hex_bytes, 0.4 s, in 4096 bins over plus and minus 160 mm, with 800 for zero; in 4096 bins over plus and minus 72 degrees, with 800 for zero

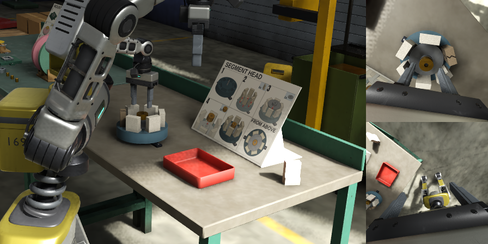R 46 312 1344, 0 100 0, -5 0 -100, 110. L -127 661 2036, 0 100 0, -88 0 48, 56. Base. Camera 798, 1 34 94, 100 -4 0

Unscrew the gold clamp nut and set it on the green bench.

8008008008008008000007DA7F89F47FF7F58007DA800800800
